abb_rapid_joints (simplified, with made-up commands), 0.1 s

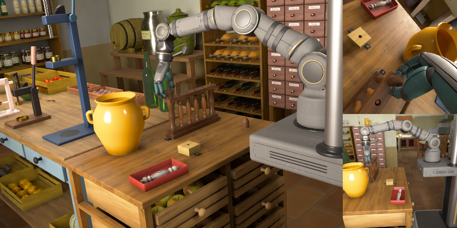R joints -2 53 17 50 0 76 -77, 577 115 173, -1 -39 -92, 2 92 -39, 21, tips 12 23 104, 18 56 105, 3 56 104. Torso joints 558. Base. Camera -444 978 506, 73 -62 -30, -66 -74 -10
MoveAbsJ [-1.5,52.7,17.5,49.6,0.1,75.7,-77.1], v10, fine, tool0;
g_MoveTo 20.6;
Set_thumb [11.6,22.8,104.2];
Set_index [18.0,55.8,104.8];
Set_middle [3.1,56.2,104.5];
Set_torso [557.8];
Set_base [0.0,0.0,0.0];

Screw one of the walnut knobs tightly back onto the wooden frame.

MoveAbsJ [-2.0,53.2,17.4,48.3,-0.4,76.7,-77.6], v60, fine, tool0;
g_MoveTo 7.2;
Set_thumb [11.6,21.8,104.2];
Set_index [18.0,56.8,104.8];
Set_middle [3.0,57.1,104.5];
Set_base [0.0,-0.1,0.0];
